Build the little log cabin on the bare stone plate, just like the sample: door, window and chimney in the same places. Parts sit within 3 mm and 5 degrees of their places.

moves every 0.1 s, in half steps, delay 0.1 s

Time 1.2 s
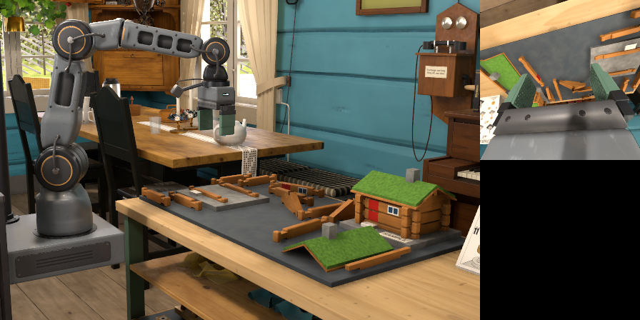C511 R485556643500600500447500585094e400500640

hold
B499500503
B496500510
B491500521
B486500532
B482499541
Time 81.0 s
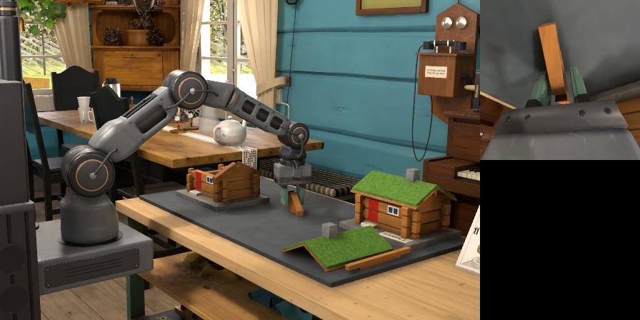C511 R537613683501600500402501479033e465531651

hold
hold
hold
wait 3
R494466506500504500500
R484434514500510500500
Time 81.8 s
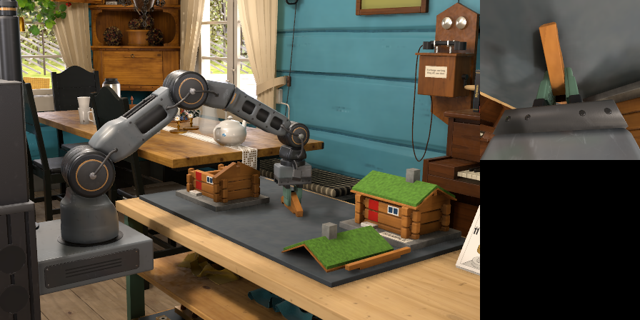C511 R537613683501600500402501479018e465531651

R463420527500520500500
R445424541500528500500
R439426547500532500500
R437428546500534502500
R437432546500536502500
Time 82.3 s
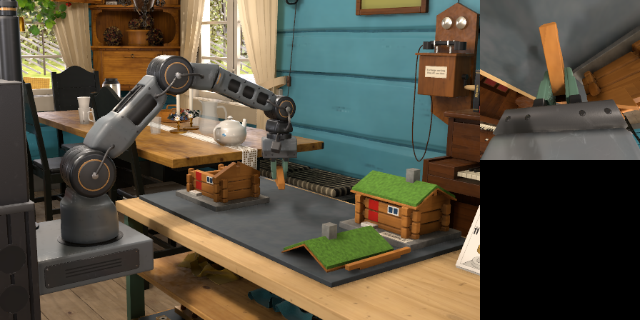C511 R527593691502600500400502499018e454520651

R433434550500538502500
R429442554500538500500
R425456556500540500500
R421480560500544502500
R418502562500546502500
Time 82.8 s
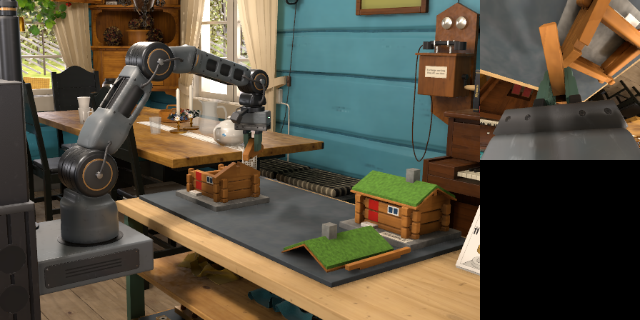C511 R508577705502600500406501535018e442513653

R416518562500546500500
R417524560502546500500
R419526560502544500500
R425530558502542500500
R441540545500534502500
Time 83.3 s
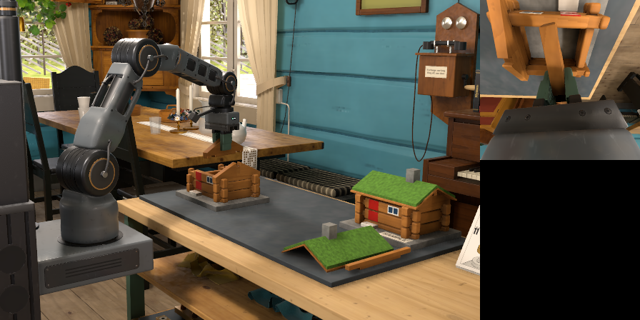C511 R485581722501600500429501571018e433511658

R463546527500522502500
R484532512
R496510504502502500500
hold
hold
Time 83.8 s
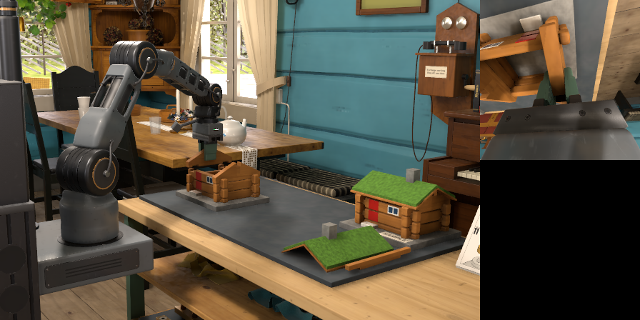C511 R476590729500600500443500582018e432513662

R500506498
R500514498
R500518500
R500516500
R500516500
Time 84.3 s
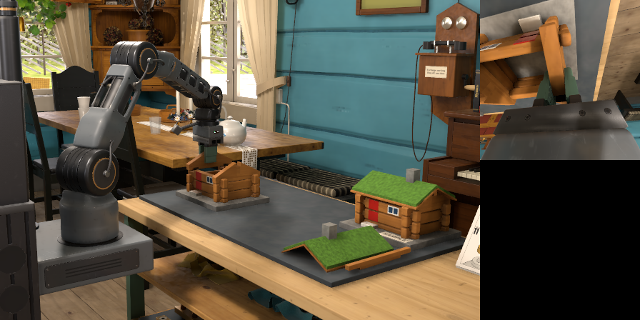C511 R476592729500600500443500582018e432513663

R500514500
R500508500
hold
hold
R500500500500500500512
hold
